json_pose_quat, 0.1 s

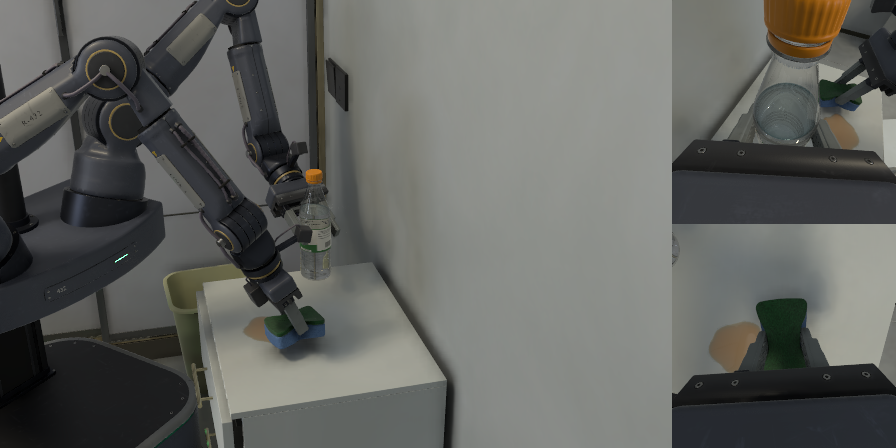R 493 148 534, 20 35 -91, 87 -49 0, 40. L 437 325 619, 78 -38 -50, -44 -90 0, 59. Camera 1215 -892 1291, -47 78 -41, 86 52 -1
{"right": {"position": [0.493, 0.148, 0.534], "rotation": [0.104, -0.843, -0.496, -0.179], "gripper": 0.040}, "left": {"position": [0.437, 0.325, 0.619], "rotation": [0.113, 0.845, -0.195, 0.486], "gripper": 0.059}}

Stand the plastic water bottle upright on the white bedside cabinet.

{"right": {"gripper": 0.038}, "left": {"position": [0.456, 0.358, 0.622], "rotation": [0.109, 0.844, -0.187, 0.490], "gripper": 0.053}}
